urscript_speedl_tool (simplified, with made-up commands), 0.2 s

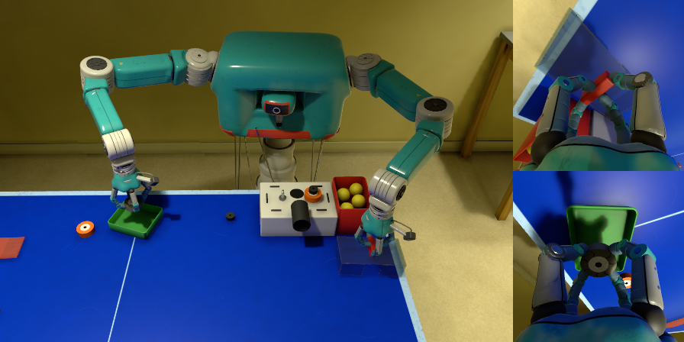R -361 928 934, 0 100 0, -89 0 -46, 43, tips 0 -28 122, 28 0 122, 0 28 122, -28 0 122. L 309 933 777, -1 100 -1, -1 -1 -100, 49, tips 0 29 122, 14 0 117, 0 -33 122, -9 0 114. Base. Camera 1773, 0 65 76, 100 0 0

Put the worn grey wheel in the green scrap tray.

right: speedl(in_tool([-0.008, 0.010, 0.019, 0.01, 0.00, 0.11]), a=5)
right: rq_move(198)
right: set_thumb([0.000, 0.000, 0.000])
right: set_index([0.000, 0.000, 0.000])
right: set_middle([0.000, 0.000, 0.000])
right: set_ring([0.000, 0.000, 0.000])
left: speedl(in_tool([0.000, 0.000, 0.000, 0.00, 0.00, 0.00]), a=5)
left: rq_move(186)
left: set_thumb([0.000, 0.000, 0.000])
left: set_index([0.000, 0.000, 0.000])
left: set_middle([0.000, 0.000, -0.005])
left: set_ring([0.000, 0.000, 0.000])
set_base([0.000, 0.000, 0.00])
